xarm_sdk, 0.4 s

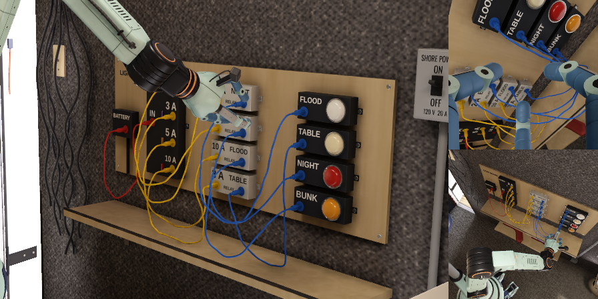R 514 -174 387, 89 19 -41, -40 -8 -91, 51, tips 0 -33 147, 29 17 147, -29 17 147. Base. Camera -324 -1474 583, 52 84 -18, 85 -52 2
arm.set_servo_cartesian([513.6, -174.4, 386.5, -114.4, 0.1, -77.9])
arm.set_gripper_position(303)
arm.move_thumb(0.0, -33.2, 146.9)
arm.move_index(28.9, 16.8, 146.9)
arm.move_middle(-29.0, 16.5, 147.0)
base.move(0.0, 0.0, 0.0)

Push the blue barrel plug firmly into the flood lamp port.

finish()
